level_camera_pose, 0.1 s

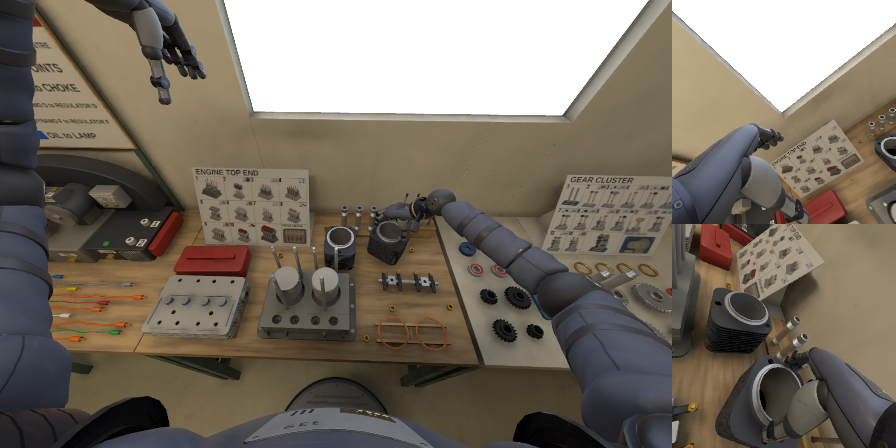R 189 609 489, 0 100 1, -75 -1 66, 86, tips 14 -4 125, 25 97 125, 6 97 125, -10 43 56, -22 42 50. L -259 132 426, 0 100 0, -3 0 -100, 96, tips 15 12 123, 21 -106 124, 4 -106 125, -13 -107 122, -28 -104 102. Base. Head 2 49. Camera 741, 0 76 65, 100 0 0
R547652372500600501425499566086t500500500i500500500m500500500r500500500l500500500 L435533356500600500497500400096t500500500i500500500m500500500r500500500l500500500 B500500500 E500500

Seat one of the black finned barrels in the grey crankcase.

R546652372500600500437500578070t509551495i497471500m500479499
